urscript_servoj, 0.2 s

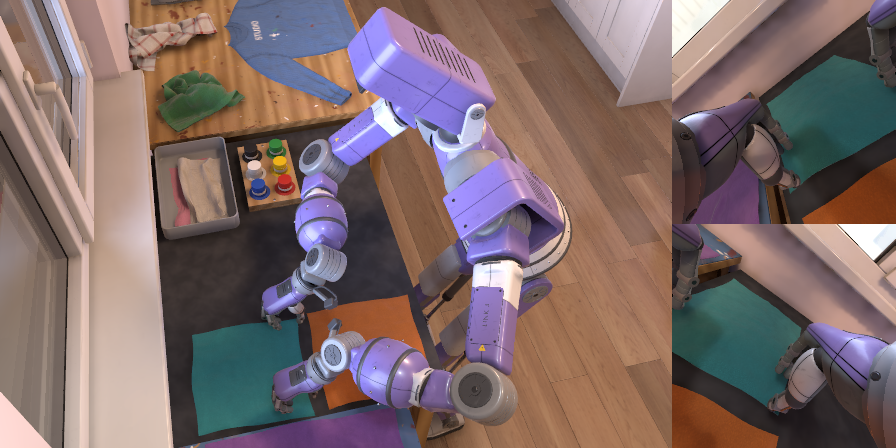R joints 73 9 -82 96 12 -90 84, 467 78 32, 2 0 -100, 100 -5 2, 34, tips 12 5 125, 21 54 126, 4 54 125, -13 56 122. L joints 71 67 -78 113 27 -49 65, 477 262 33, 2 0 -100, -100 4 -2, 35, tips 12 -5 124, 21 -54 126, 4 -55 125, -13 -56 121. Torso joints 454. Base. Camera 519 885 1392, -14 -61 -78, -97 23 -1
servoj([1.2688, 0.1611, -1.4318, 1.6769, 0.2076, -1.5773, 1.4615]) # right
rq_move(164) # right
set_thumb([0.012, 0.005, 0.125]) # right
set_index([0.021, 0.054, 0.126]) # right
set_middle([0.004, 0.054, 0.125]) # right
set_ring([-0.013, 0.056, 0.122]) # right
servoj([1.2442, 1.1657, -1.3692, 1.9764, 0.4764, -0.8620, 1.1371]) # left
rq_move(163) # left
set_thumb([0.012, -0.005, 0.124]) # left
set_index([0.021, -0.054, 0.126]) # left
set_middle([0.004, -0.055, 0.125]) # left
set_ring([-0.013, -0.056, 0.121]) # left
set_torso([0.454])
set_base([0.000, 0.000, 0.0000])

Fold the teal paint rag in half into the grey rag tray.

servoj([1.2450, 0.1583, -1.4437, 1.6364, 0.1813, -1.5332, 1.4683]) # right
rq_move(163) # right
servoj([1.2100, 1.1383, -1.3720, 1.9317, 0.4331, -0.8323, 1.1550]) # left
set_index([0.021, -0.055, 0.126]) # left
set_middle([0.004, -0.055, 0.126]) # left
set_base([0.000, 0.000, -0.0001])
